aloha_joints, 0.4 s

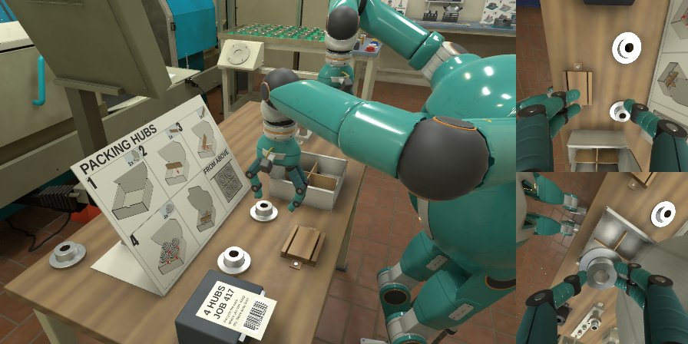R joints 124 51 -83 112 -64 87 -114, 364 -53 1079, -1 -5 -100, 95 33 -2, 34, tips 0 -28 145, 12 24 147, -12 23 146. L joints 100 67 -76 101 -80 88 39, 484 209 1002, 1 -1 -100, 96 -29 1, 62, tips 0 40 146, 12 -39 147, -12 -39 147. Torso joints 464. Base. Camera 453 795 1422, 10 -85 -52, -99 -12 1
[1.748, 1.172, -1.322, 1.759, -1.388, 1.540, 0.672, 0.49, 0.000, 0.040, 0.146, 0.012, -0.039, 0.147, -0.012, -0.039, 0.147, 2.171, 0.897, -1.440, 1.960, -1.114, 1.519, -1.982, 0.27, 0.000, -0.028, 0.145, 0.012, 0.024, 0.147, -0.012, 0.023, 0.146, 0.464, 0.000, 0.000, 0.000]

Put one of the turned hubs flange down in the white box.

[1.747, 1.171, -1.323, 1.758, -1.388, 1.539, 0.672, 0.49, 0.000, 0.040, 0.146, 0.012, -0.039, 0.147, -0.012, -0.039, 0.147, 1.986, 0.967, -1.517, 2.174, -1.348, 1.340, -2.020, 0.15, 0.000, 0.001, 0.133, 0.012, -0.001, 0.138, -0.012, -0.001, 0.137, 0.464, 0.000, 0.000, 0.000]
